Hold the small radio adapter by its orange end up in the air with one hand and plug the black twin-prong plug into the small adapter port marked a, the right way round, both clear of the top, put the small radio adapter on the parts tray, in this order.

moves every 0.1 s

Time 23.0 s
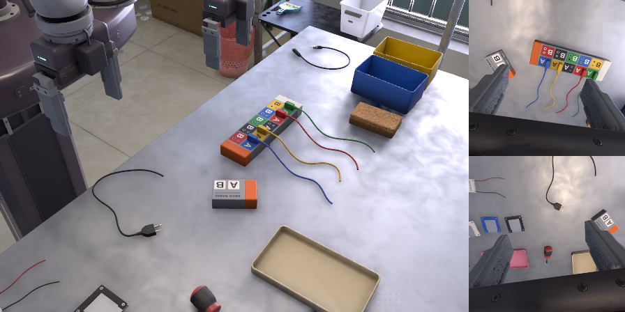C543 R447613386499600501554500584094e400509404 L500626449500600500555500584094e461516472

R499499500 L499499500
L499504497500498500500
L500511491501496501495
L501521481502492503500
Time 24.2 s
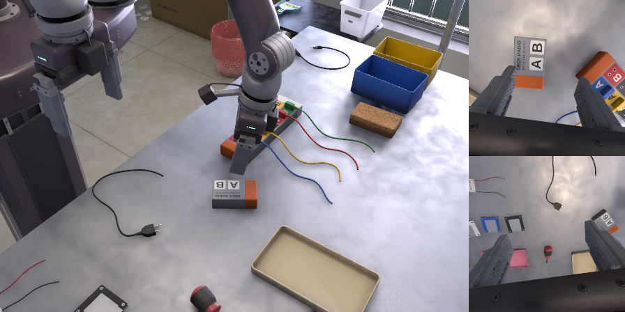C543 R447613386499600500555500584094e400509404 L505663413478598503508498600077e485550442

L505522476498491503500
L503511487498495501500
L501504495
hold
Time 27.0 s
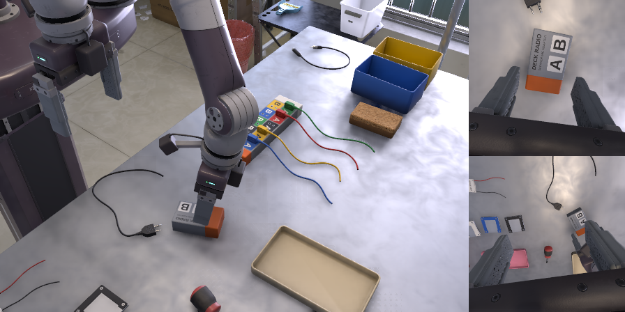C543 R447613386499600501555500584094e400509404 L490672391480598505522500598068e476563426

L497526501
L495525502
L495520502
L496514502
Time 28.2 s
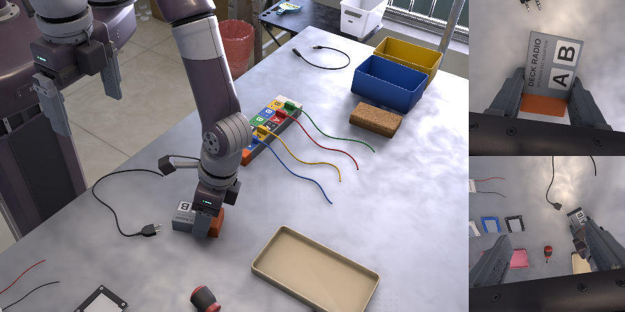C543 R447613386499600501555500584094e400509404 L488683391480598504522501598054e477572424

L499500501500500500490
L499500501500500500490
L499500501500500500490
hold
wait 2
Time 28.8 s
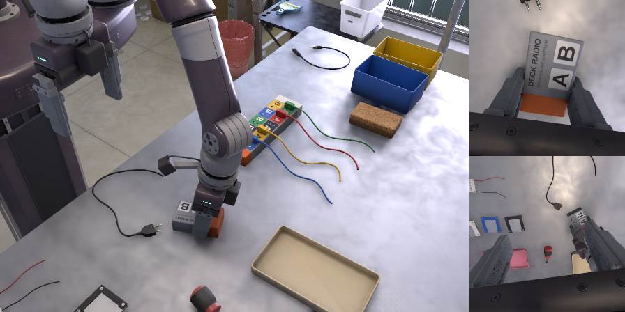C543 R447613386499600501554500584094e400509404 L488683391480598504522500598054e476572424

R500504503500498500500 L499494501
R502510505500495500492 L499487501
R504518507500491500500 L500479501500496500500
R505525508500488500486 L500475503500492500500
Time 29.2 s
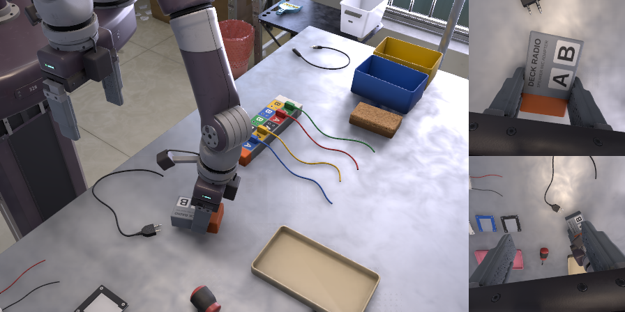C543 R448618388499600501548500588086e404510403 L488679391480598504520500598054e476568425

R506529508500486499500 L499480504500485500500
R507531508500486499494 L499488505500478500500
R508533507499485499500 L499494506500472500500
R507533505499485499493 L499497507500469501500
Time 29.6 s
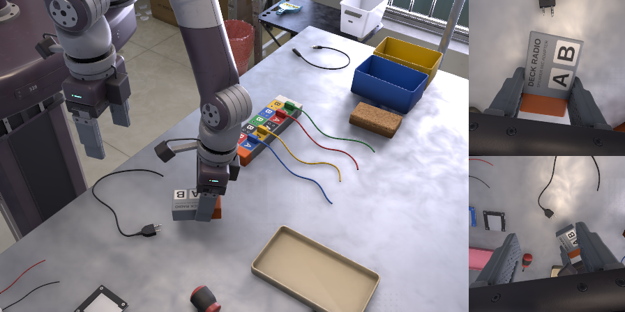C543 R451631390499600500529500596073e416516401 L488673393481598497489501599054e476560428

R507533504500485499500 L498499507500468501500
R507533502500485499493 L499499507500469500500
R507534500500485499500 L499499507500469500500
R506534499500485499494 L499498507500468500500
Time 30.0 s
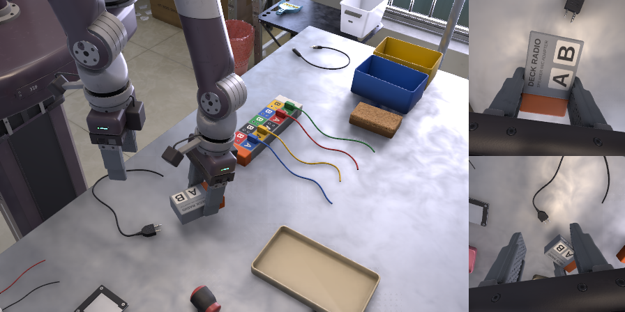C543 R455646391499600500507500600059e429525398 L488673395483598488445501583054e476557431

R506533498500485499500 L499499507500468500500
R506533497499485499493 L500499507500469500500
R506533496499486499500 L499501507500471500500
R506532495500486499493 L499504507500474500500
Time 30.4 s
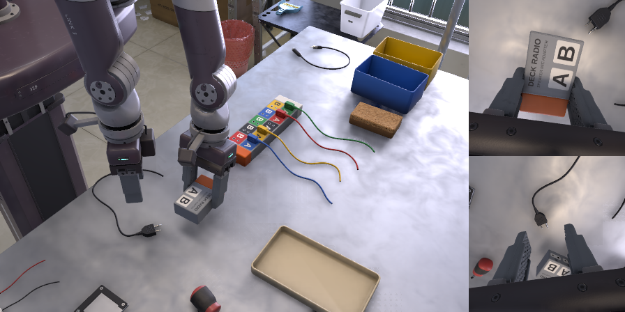C543 R458660389499600500486500599046e440536395 L488674398490598482413500550054e475554433

R505531494500486499500 L499511505500481500500
R505528494499487499500 L499516503500488500500
R504521495499491499500 L499518502500494500500
R502514497500494499500 L500516501
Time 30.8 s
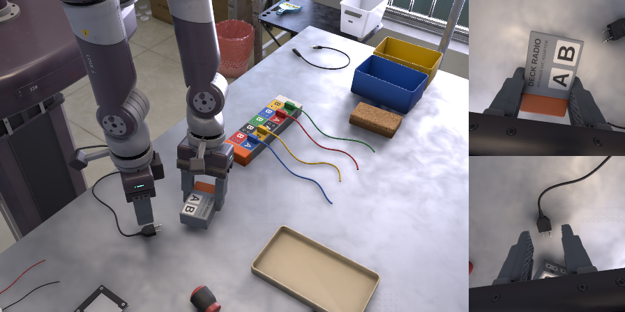C543 R460672387500600500469500595039e446547391 L488680399494598481405500531054e476559432

R500506499 L499511501
R500501500 L499505501
hold
L499501501499500500521
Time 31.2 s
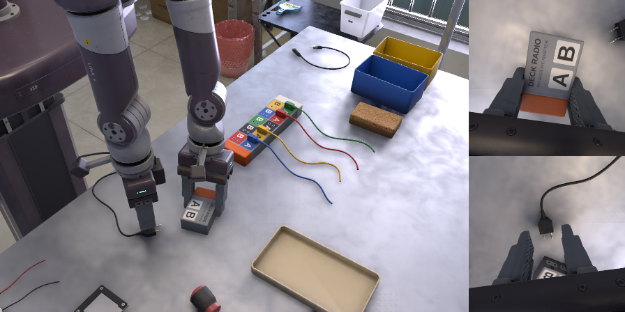C543 R460674386500600500466500594039e447549391 L488683399494598481405500531054e476562431

hold
hold
hold
R499499500
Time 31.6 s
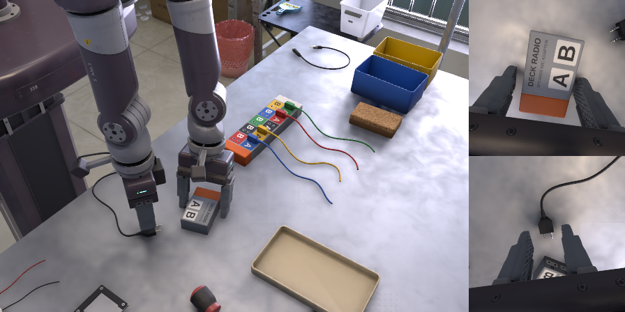C543 R460674386500600500466500594039e447549391 L488684399494598480405500531075e476563432

L500498502496500501500
L500498505491500503500
Re501500500 L501498508483500506500e503512536
L503497511476500508500
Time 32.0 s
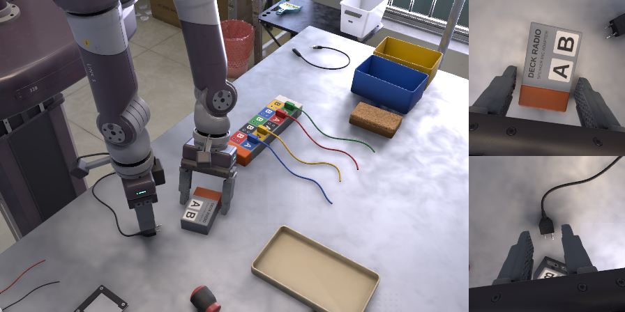C543 R460674386500600500466500594039e447549390 L488684402488592464405499531075e476565441

L505495511473500508500
L504494511474500507500
L503495509479500506500
L502496506486500504500
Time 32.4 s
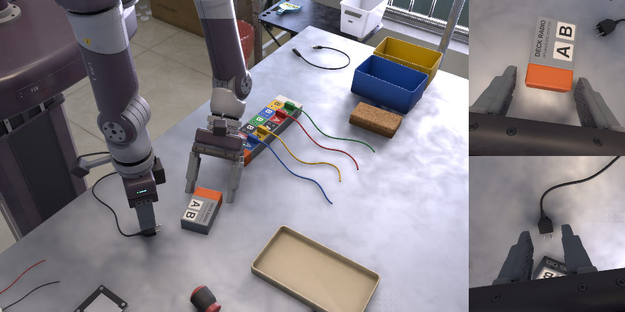C543 R460674386500600500466500594039e447549390 L490682406479574436405500531075e481574456

L500498503493500502500
L499499501497500501500
hold
hold
hold
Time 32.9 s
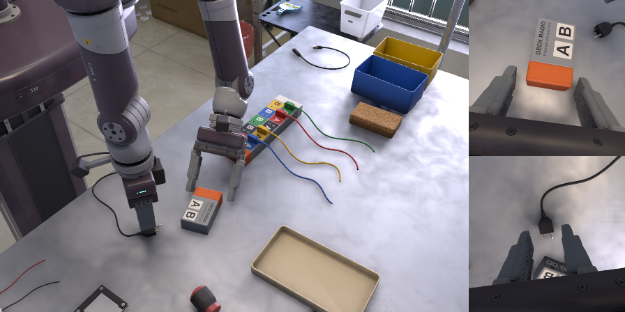C543 R460674386500600500466500594039e447548390 L490681406478571433405500531075e482576458

hold
L498500500
R499498501
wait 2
L499499500
hold
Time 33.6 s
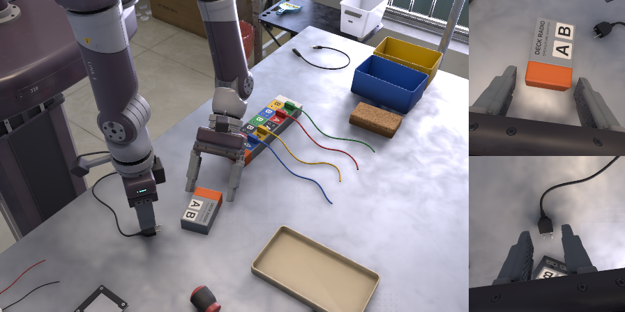C543 R460674386500600500466500594039e447548391 L490682406478571433405500531075e482576458

R498502500500500500497
R498506499 L498499499
R498512498500499500496 L498500498
R498518498 L498500498
